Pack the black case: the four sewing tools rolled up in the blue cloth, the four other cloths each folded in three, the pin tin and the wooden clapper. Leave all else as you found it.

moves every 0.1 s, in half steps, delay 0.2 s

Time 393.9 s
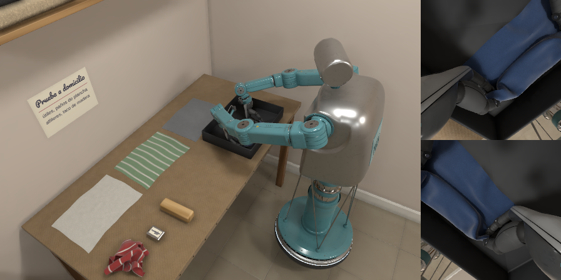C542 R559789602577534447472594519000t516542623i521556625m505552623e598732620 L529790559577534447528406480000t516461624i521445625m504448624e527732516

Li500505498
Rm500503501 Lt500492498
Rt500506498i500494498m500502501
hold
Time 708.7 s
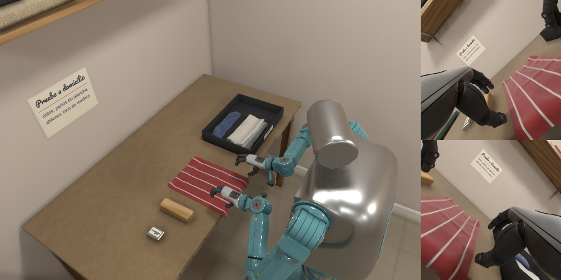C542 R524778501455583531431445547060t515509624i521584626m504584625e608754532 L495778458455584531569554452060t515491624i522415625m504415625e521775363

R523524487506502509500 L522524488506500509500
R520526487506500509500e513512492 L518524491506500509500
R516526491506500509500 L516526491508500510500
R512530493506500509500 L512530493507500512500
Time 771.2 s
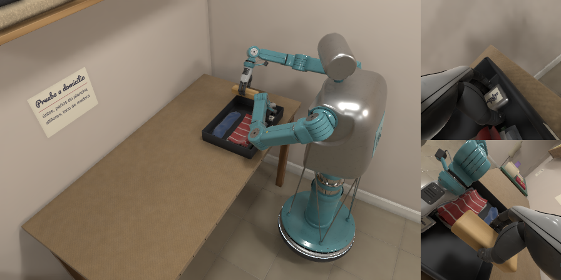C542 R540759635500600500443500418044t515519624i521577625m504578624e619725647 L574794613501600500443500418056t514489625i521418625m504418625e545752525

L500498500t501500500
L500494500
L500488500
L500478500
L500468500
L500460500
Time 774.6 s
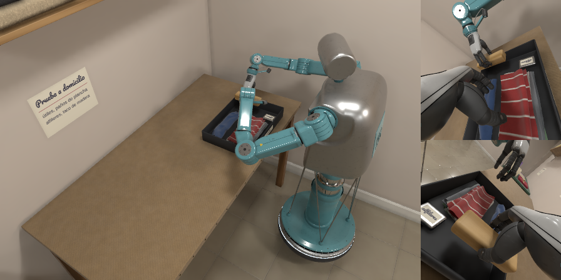C542 R545770635500600500443500418044t515519624i521577625m504578624e625732649 L535755577500600500501500400059t515490625i521416625m504416625e526738488

R502518501
R502526501
R499528502
R499532502
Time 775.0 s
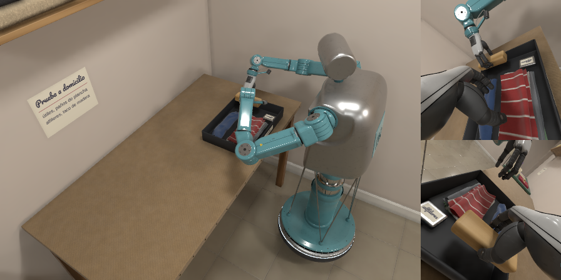C542 R545773635500600500443500418044t515519624i521577625m504578624e625733648 L535755577500600500501500400059t515490625i521416625m504416625e526738488

R502534501
R500534500
R500532500
R500528500
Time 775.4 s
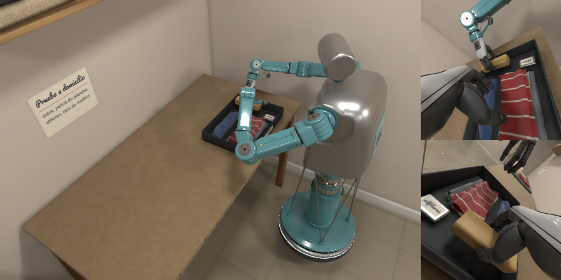C542 R545780636500600500443500418044t515519624i521577625m504578624e626736647 L535755577500600500501500400059t515490625i521416625m504416625e526738488

R500524500
R500520500
R500516500m501491498
R500514500
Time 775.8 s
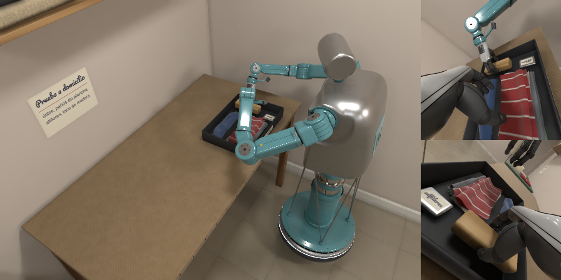C542 R545786636500600500443500418044t515519624i521577625m504578624e625738646 L535755577500600500501500400059t515490625i521416625m504416625e526738488

R500512500
R500510500
R500510500
R500508500
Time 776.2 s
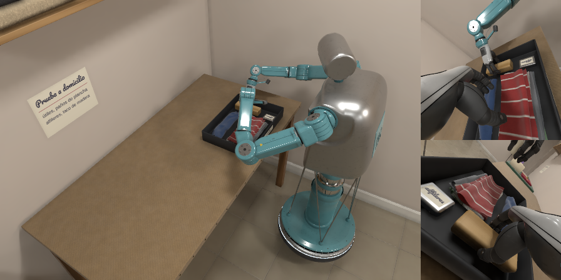C542 R545789636500600500443500418044t515519624i521577625m505578624e625740645 L535755577500600500501500400059t515490625i521416625m504416625e526738488

R500506500
hold
hold
Rt502521496i499485498m500493499
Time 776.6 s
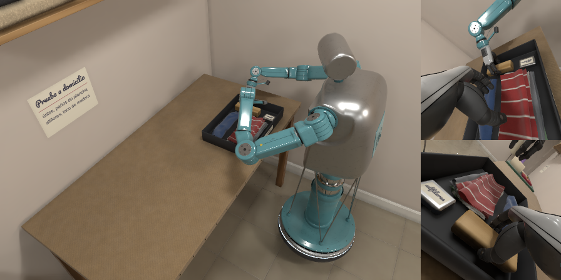C542 R545790636500600500443500418044t515519624i521577625m505578624e625741645 L535755577500600500501500400059t515490625i521416625m504416625e526738488

Rt501507499i500495499m500498499
Rt500499500i500501500m500501500
Rt500499500i500501500
Rt500499500i500502500m500502500
Rt500498500i500502500m500502500
Rt500497500i500503500m500503500
Rt500494500i500504500m500504500
Ri500502500m500502500
Rt500497500m500500501
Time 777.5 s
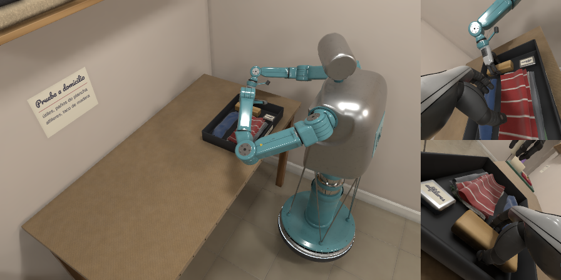C542 R545791636500600500443500418053t515514624i521582625m504582625e625741645 L535755577500600500501500400059t515490625i521416625m504416625e526738488

hold
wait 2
R500496500
R500490500
R500480500
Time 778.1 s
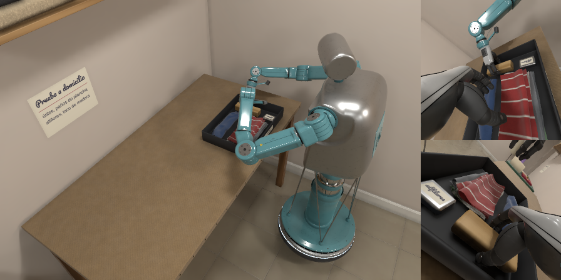C542 R545791636500600500443500418058t515510624i522583625m504583626e625741645 L535755577500600500501500400059t515490625i521416625m504416625e526738488

R500472500
R500466500
R500460500e502478511
R500458500
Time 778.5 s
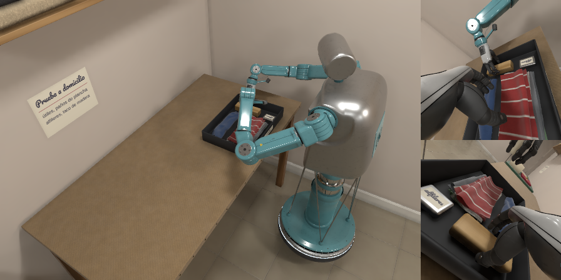C542 R545786636500600500443500418058t515510624i522583625m504583626e625739645 L535755577500600500501500400059t515490625i521416625m504416625e526738488

R500458500
R500462500 L500500500
R502464501t500498500i500502500m500502500 Lt500502500i500498500m500498500
R502468501500502500500 L498498499
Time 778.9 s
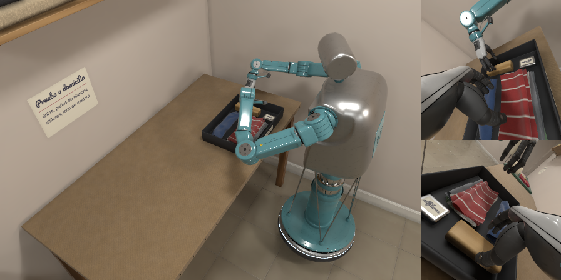C542 R545777635500600500443500418058t515510624i522583625m504583626e626735647 L535755577500600500501500400059t515490625i521416625m504416625e526738488

R503470499500506500500m500502500 L498498499500498500500t500503500i500497500m500498500
R505470496500512500500t500498500i500502500m500502500 L495496497500494500500m500498500
R509468494500516500500t500498500m500503500 L494494494500490500500t500503500i500497500m500497500
R513468494500520500500t500497500i500503500m500503500 L491492492500488500500
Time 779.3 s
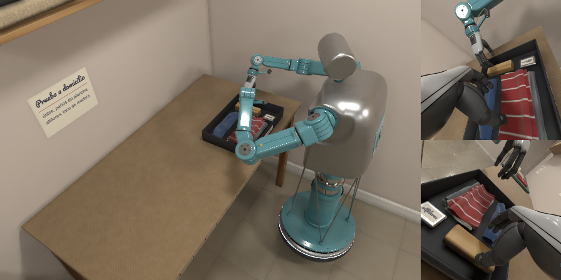C542 R546770635500600500441500420062t515508624i522585625m504585625e626733649 L535755577500600500502500400064t515493625i522414625m504414625e526738488

R514468493500526500500 L489492491499486502500t500503500i500497500m500498500
R516470491500530500500t500497500i500503500m500503500 L487490491499484502500m500498500
R518470491500532500500 L488488489500484500500t500503500i500497500m500497500
R519470489497534501500t500497500i499503500m500503500 L486488488500482500500t500503500
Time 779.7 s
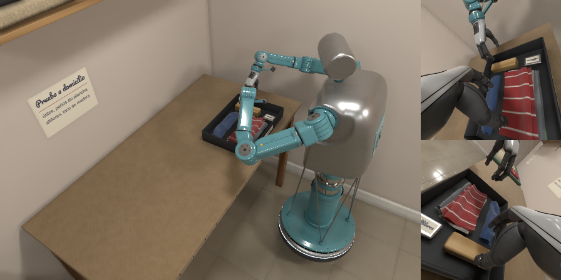C542 R548764634500600500428500431067t515506624i522588625m504588625e632732652 L533753575500600500511500401070t515496625i522410625m504411625e526737487

R519470489498536499500 L484488487500480500500t500503500i500497500m500497500
R521470490500538500500t500496500i500503500m500503500e529486517 L484486487500478500500t500503500
R521470490500540500500e529484517 L484486487500478500500t500503500i499497500m500497500e496486492
R522472488500540500500t500496500i500503500m500503500 L484486487500480500500
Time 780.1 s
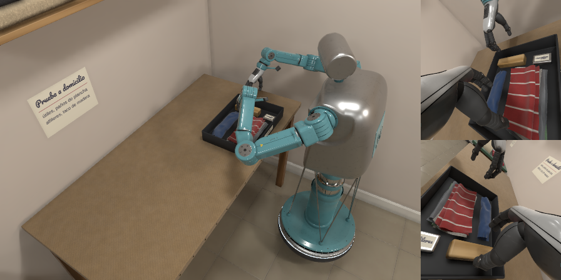C542 R552757632500600500413500451073t515503624i521591625m504591625e638731656 L530751572500600500525500403076t515499625i522407625m504407625e525736485

R522472488500540500500i500503500m500503500 L484486487500480500500t500503500i500497500m500497500
R522474488498538499500t500497500i500504500m500504500 L483486489500480500500
R521476490498536499500 L485488490500480500500t500503500i500497500m500497500
R518478491500534500500t501497500i500503500m500503500 L486490488500482500500
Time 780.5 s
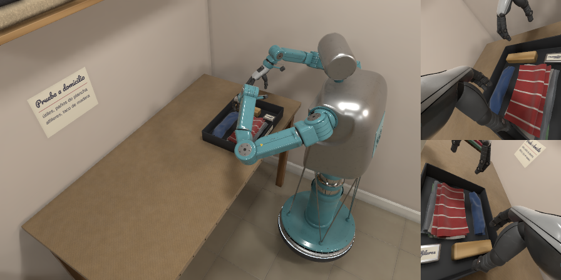C542 R557751629500600501402500479082t515498624i521595625m504595626e644728658 L526748570500600501540500408083t515503625i521404625m504404625e524733484

R517480489500532500500i500502500m500503500 L486490488500482500500t500503500i500497500m500497500
R516480491500528500500t500497500i500502500m500503500 L488490489500484500500
R514482493500524500500t500497500i500502500m500503500 L491490492500488500500t500502500i500498500m500497500
R511486495500520500500i500503500 L492492494499490502500
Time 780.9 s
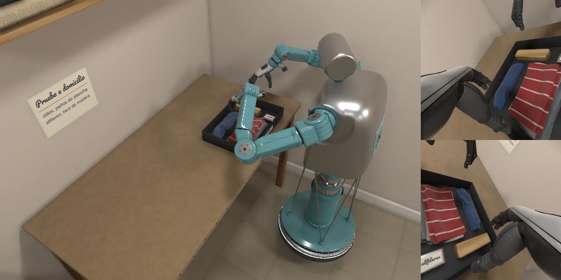C542 R561747627500600500400500503089t515495624i521599625m504599626e645726659 L523745568500600501552501414091t515506625i521400625m504401625e524732483

R508490496500516500500i500502500m500502500 L493494496499492502500i500499500
L497498498498496499500
R501498498
L500500500500500500500
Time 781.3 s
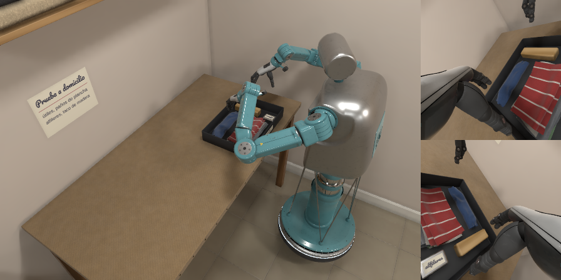C542 R563744626499600500401499517095t515492624i521602625m504602626e644725659 L522744566500600500557500418094t515508624i521398625m504399625e524731483

hold
hold
hold
hold
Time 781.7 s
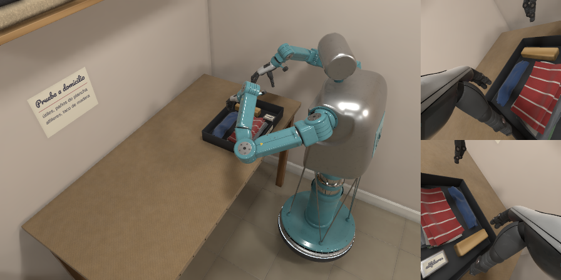C542 R563744626499600500401499517095t515492624i521602625m504602626e643725659 L522744566500600500558500418094t515508624i521398625m504399625e524731483

hold
hold
hold
hold
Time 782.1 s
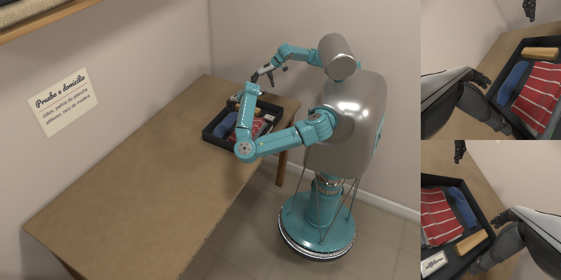C542 R563744626499600500401499517095t515492624i521602625m504602626e643725659 L522744566500600500558500418094t515508624i521398625m504399625e524731483

done
